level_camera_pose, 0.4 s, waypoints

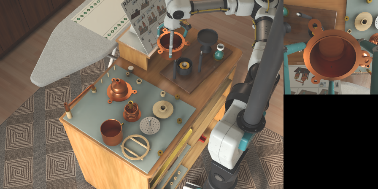R 89 1363 1252, -1 100 0, -92 -1 -40, 103, tips 0 -54 199, 52 31 199, -50 31 200. Base. Camera 1615, -3 81 58, 100 4 0
R522841563499600500408499460103t500500500i500500500m500500500 B500500500

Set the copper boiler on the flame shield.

R541851574499600500408499462088t500518499i467483496m532485496
